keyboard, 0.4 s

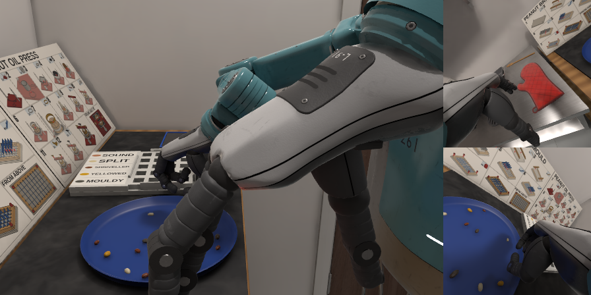R -72 331 637, -5 100 2, -90 -6 44, 4, tips 18 33 106, 18 61 108, 6 43 74. L 32 155 189, 0 100 0, 98 0 21, 96, tips 15 12 123, 21 -106 124, 4 -106 125. Base. Camera 391, 0 35 94, 100 0 0

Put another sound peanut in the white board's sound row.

R> d15 f6 s81 e14 x1
